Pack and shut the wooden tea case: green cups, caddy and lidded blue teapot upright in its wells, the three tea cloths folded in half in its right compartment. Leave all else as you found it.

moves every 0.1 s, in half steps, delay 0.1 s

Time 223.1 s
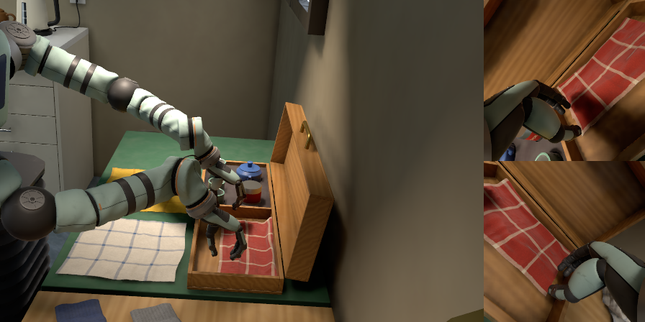C523 R503663491499600500600501501026t513520605i518558605m504558605e419618447 L503663545499600500400499499031t512482605i518439605m503439605e426611598

R506534499 L506534501
R500524502 L500524500
R498514502 L500514502
hold
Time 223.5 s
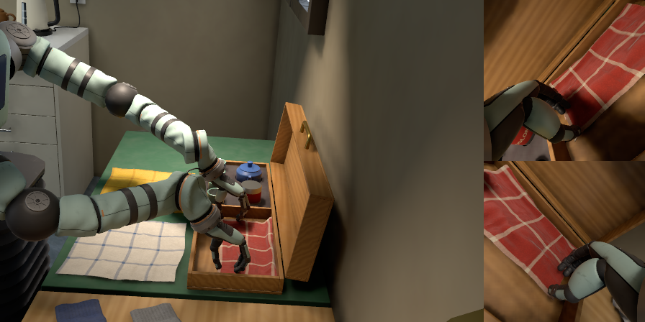C523 R505669491500600500600500501026t513520605i518558605m504558605e419620450 L504669545500600500400500499031t512482605i518439605m503439605e426613595

L496500501
hold
hold
hold
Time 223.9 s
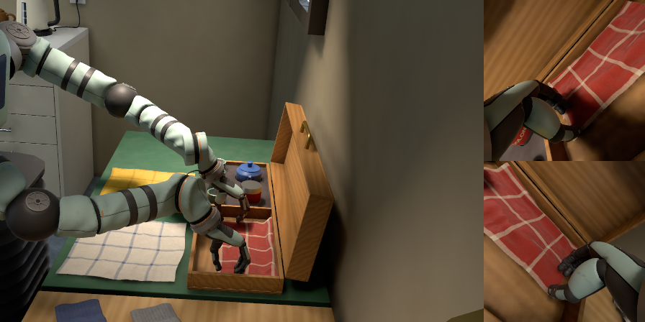C523 R505669491500600500600500501026t513520605i518558605m504558605e419620450 L504670545500600500400500499031t512482605i518439605m503439605e426614595

R496498501
R498500500 L498498502
R498502500
L496498501
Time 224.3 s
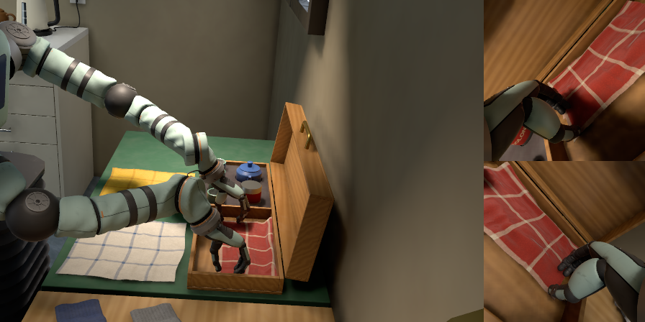C523 R505670491500600500600500501026t513520605i518558605m504558605e419620450 L505670545500600500400500499031t512482605i518439605m503439605e426614595

L496500501
R498498500 L496500501
L496500501
R496498501
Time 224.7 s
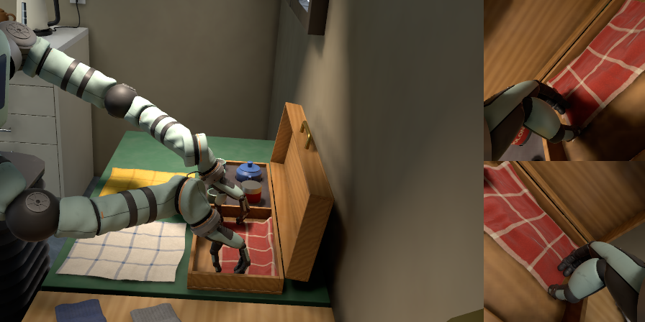C523 R505671491500600500600500501026t513520605i518558605m504558605e419620450 L504671545500600500400500499031t512482605i518439605m503439605e426614594

hold
R498498500 L498498502
hold
hold
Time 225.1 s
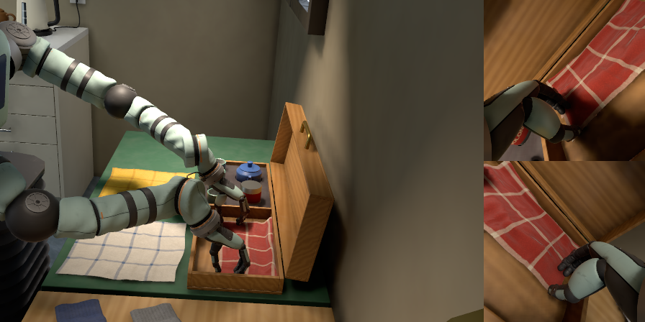C523 R505671491500600500600500501026t513520605i518558605m504558605e419621450 L504671545500600500400500499031t512482605i518439605m503439605e425614594

hold
Rt500506500i500496500m500495500 L496496501t500494500i500505500m500505500
R496498501 L496498501
R494500501t500506500i500496500m500495500 L494498501t500494500i500505500m500505500
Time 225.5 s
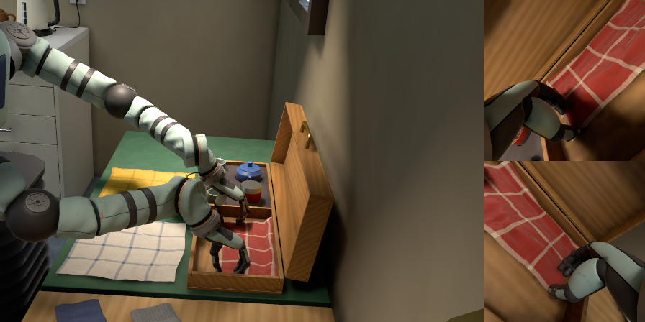C523 R505671491500600500600500501019t513524605i518556605m504555606e419621450 L504671545500600500400500499024t512479605i518442605m503442605e425614594

R492498501t500505500i500495500m500494500 L490498502t500495500i500505500m500505500
R490498502t500505500m500495500 L488498502t500496500i500505500m500505500
R488498502t500505500i500495500m500494500 L488500500t500496500i500505500m500505500
R488498500t500505500i500495500m500494500 L488500500t500495500i500506500m500505500
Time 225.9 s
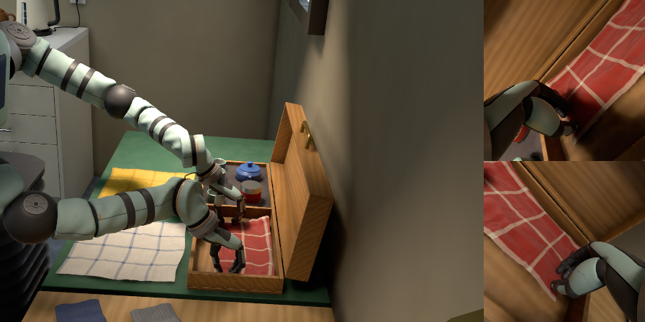C523 R503671491500600500600500501008t513529605i518551605m504549606e418621449 L503672545500600500400500499013t513474605i518448605m503448605e425615596

R488500500t500505500i500495500m500494500 L488500502t500495500i500506500m500505500
R488500500t500505500i500495500m500494500 L488500502t500495500i500506500m500505500
R488502500t500506500i500495500m500494500 L486500502t500495500i500506500m500505500
R488502500t500506500i500495500m500494500 L488500502t500495500i500506500m500505500
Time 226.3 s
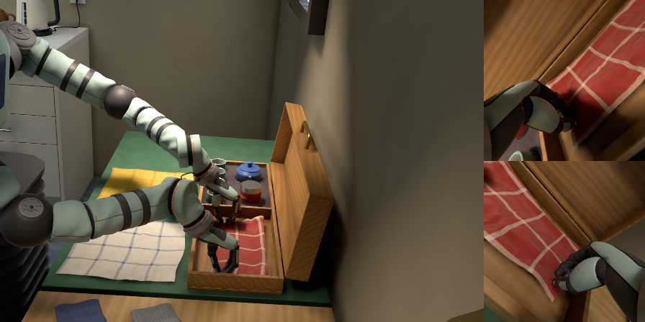C523 R501671491500600500600500501000t513534605i518545606m504543606e416622447 L500671545500600500400500499002t513468605i518454606m503454605e424616598

R488502500t500507499i500494499 L488502502t500495500i500506499m500505500
R488502500i500494498m500498499 L488500502t500495500i500507498m500506500
R488502502t501511497i499493498m500496498 L490500500t500494500m500505500
R490502502t502521492i498487494m501493496 L492502501t501491498i499505498m500502499
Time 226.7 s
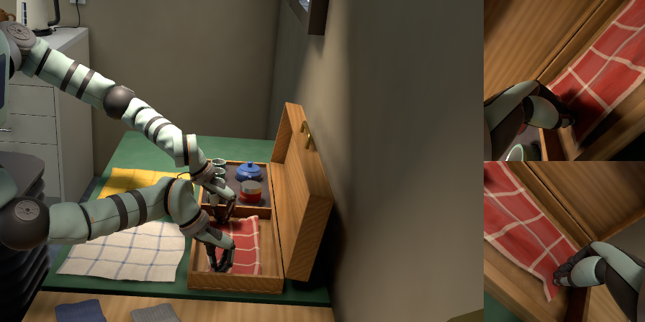C523 R499671491500600500600500501000t513536605i518542606m503540605e415623446 L499671545500600500400500499000t512466606i518459605m503459606e424617599

Rt503529486i497482491m501490494 L492502501t502482493i498512495m501504497
Rt504529485i497481490m501490495 Lt504471487i497518491m501509495
R498500500 L498500502t504470485i497521489m501510495
R498500500 Li497520489
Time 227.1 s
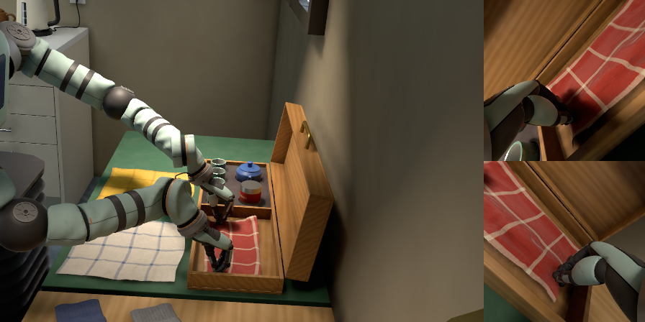C523 R498672491500600500600500501000t512542604i519540605m503537605e415623446 L498672545500600500400500499000t511460604i518460605m504461605e424617599

Rt504525487 L498498502
Ri497483491
hold
Lt505474487
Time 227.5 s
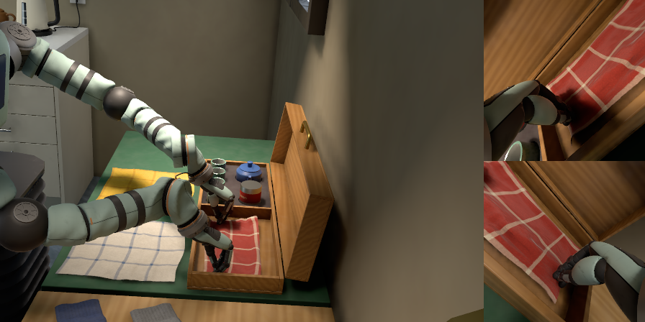C523 R498672491500600500600500501000t512543603i518541605m503537605e415623446 L498672545500600500400500499000t511459604i518462604m503462605e424617599

hold
hold
hold
hold
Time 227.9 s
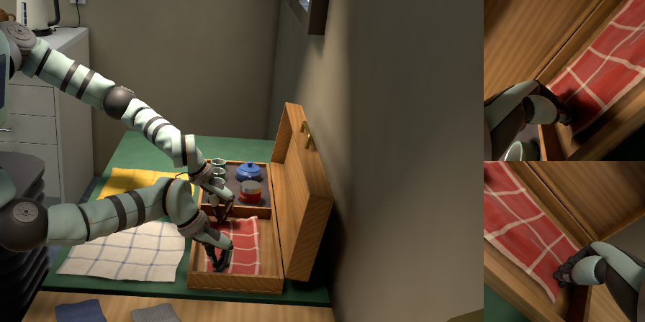C523 R498672491500600500600500501000t512543603i518541605m503537605e415623446 L498672545500600500400500499000t511459604i518462604m503462605e424617599

hold
hold
hold
hold
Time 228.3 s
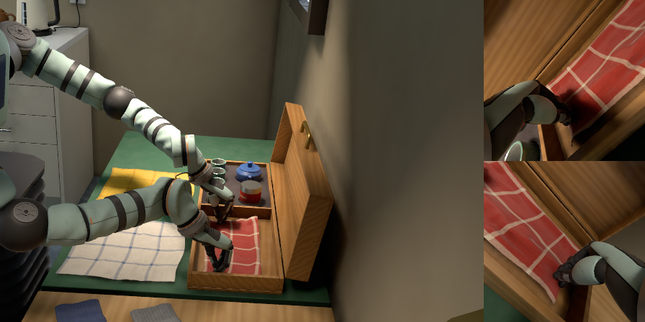C523 R498672491500600500600500501000t512543603i518541605m503537605e415623446 L498672545500600500400500499000t511459604i518462604m503462605e424617599

hold
hold
hold
hold
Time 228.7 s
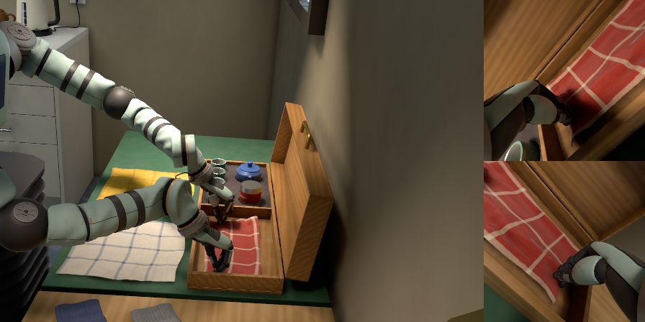C523 R498672491500600500600500501000t512543603i518541605m503537605e415623446 L498672545500600500400500499000t511459604i518462604m503462605e424617599

hold
hold
hold
hold
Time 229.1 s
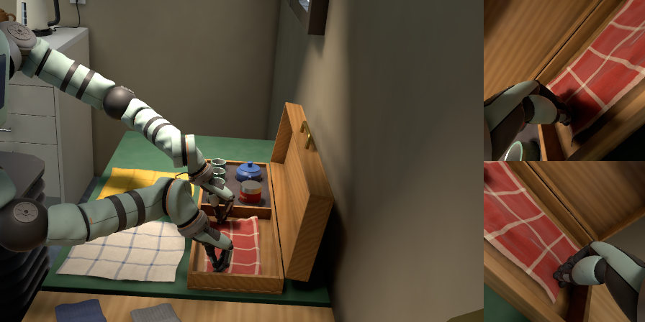C523 R498672491500600500600500501000t512543603i518541605m503537605e415623446 L498672545500600500400500499000t511459604i518462604m503462605e424617599

hold
hold
hold
hold
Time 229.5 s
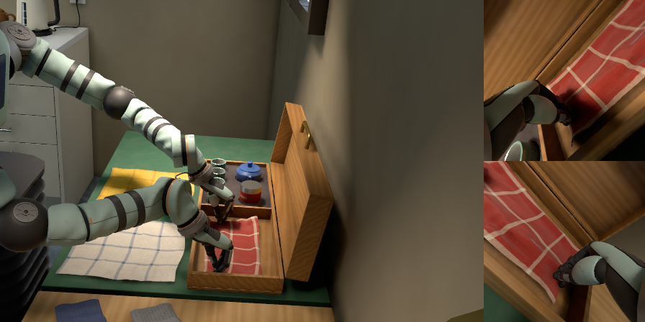C523 R498672491500600500600500501000t512543603i518541605m503537605e415623446 L498672545500600500400500499000t511459604i518462604m503462605e424617599

hold
hold
hold
hold
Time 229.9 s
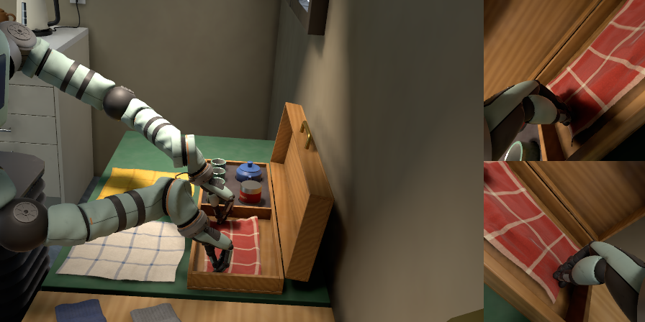C523 R498672491500600500600500501000t512543603i518541605m503537605e415623446 L498672545500600500400500499000t511459604i518462604m503462605e424617599

hold
hold
hold
R498498500 L498494500
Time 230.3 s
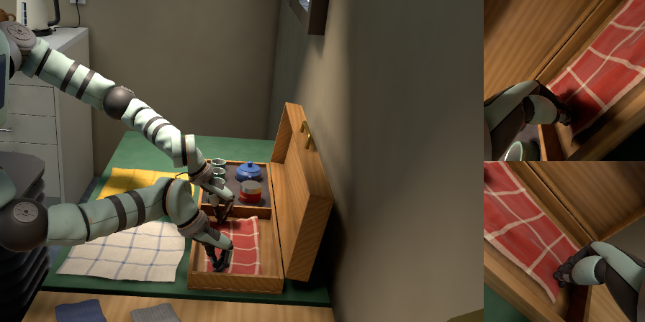C523 R498672491500600500600500501000t512543603i518541605m503537605e415623446 L498672545500600500400500499000t511459604i518462604m503462605e424617599

R498494498498500500500 L498490500
R498486498 L498484500
R496478501 L496478499i497517490
R494474503 L494472499
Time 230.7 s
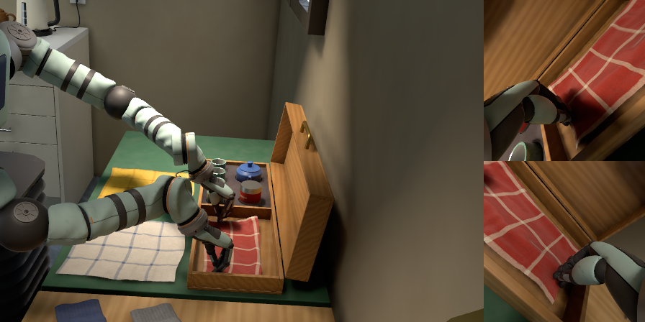C523 R498669491500600500600500501000t512544603i518541605m503537605e415622445 L498669545500600500400500499000t511459604i518462604m503462605e424616600

R495472505 L491470497
R495472505 L493474497t502504500i500497501m500497500
R495476505t501493501i500501500m500505500 L496478499
R496484503t500493501 L496482499
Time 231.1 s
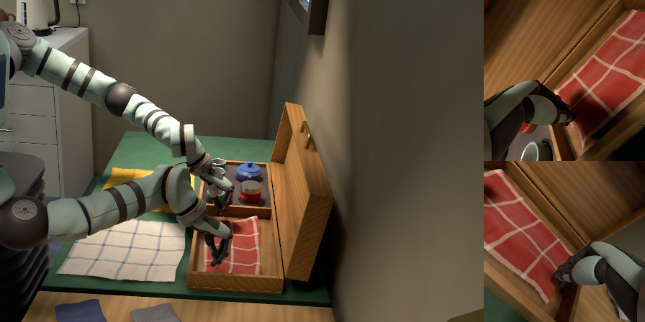C523 R497664492500600500600500501000t512543603i518542605m503537605e416621444 L497664544500600500400500499000t511461604i518458605m503460605e424615601

R498488502t500493500i501501500 L496488499t502493497i499506498m501502499
Rt499497499i500497499m500503501 Lt502491497i499507497
Rt499499499i500496499m500502501 Lt501498499i499503499m500500501
Rt499500499 Lt501500500i500501500m499499501
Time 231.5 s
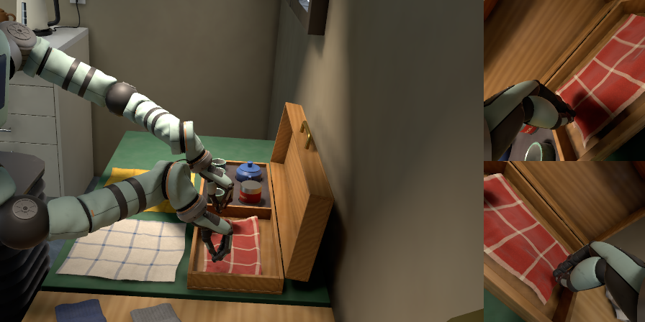C523 R497663492500600500600500501000t512540602i520544606m504538604e416621444 L497663544500600500400500499000t512461604i519458605m504459605e425615601

hold
Rm499502502 Lt500500499
Lt500501500i500501500m500499500
Rt498500500m499503502
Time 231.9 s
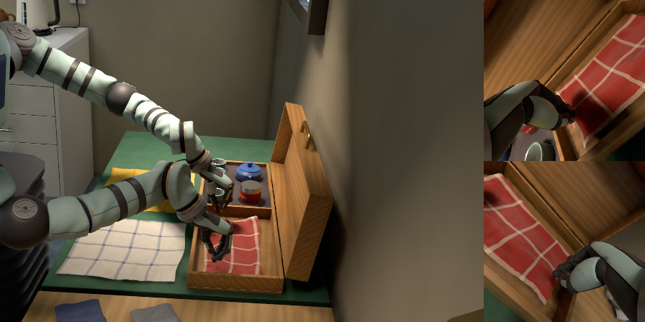C523 R497663492500600500600500501000t512540602i520543606m503538604e416621444 L497663544500600500400500499000t511462603i519458606m503459605e425615601

Ri500498499 Lt500500499
Lt500499499
Rt499499499 Lt500498499i500502499
R496498501
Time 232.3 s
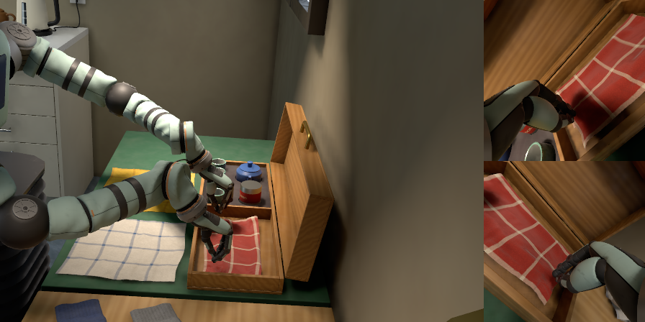C523 R497663492500600500600500501000t512540602i520543605m503538604e416621444 L497663544500600500400500499000t512462603i519458606m503459605e425615601

R494498501501500504500t498499500 L496498501499498504500
R494500499499500508500 L492500501499498508500
R492502499500500512500 L488502502500500512500
R488504500501500518500 L486504502499500516500
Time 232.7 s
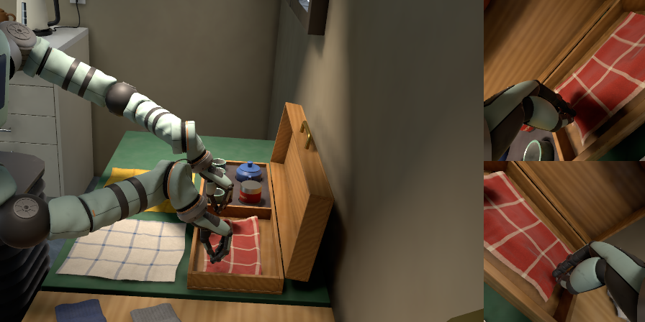C523 R496664492494600500600506501000t512540602i520543605m503539604e417620445 L495664544494600500400494498000t512462603i520458605m503458605e425614601

R486506500500498522500 L484508503499500520500
R488508498500500522500 L483510505500500522500
R488510498501500518500i500499500 L485512505499500518500
R488514500500500512500 L488514502500500512500
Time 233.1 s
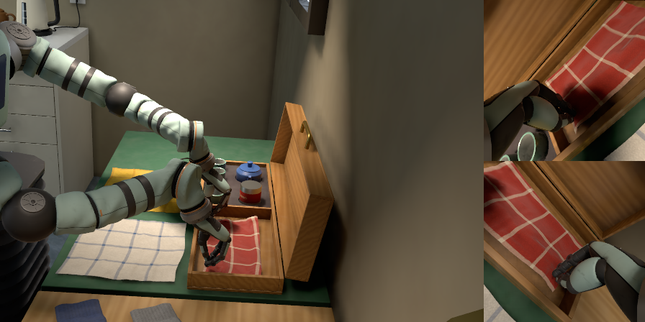C523 R493667491478598500598522502000t512540602i521543606m503539604e419619448 L492667545479598499402479498000t512462603i520458605m503458605e425614598

R492516499499500506500 L490516502501500506500t500499499
R494514499 L492516501
R494510501 L494510501
R496504501 L496504501
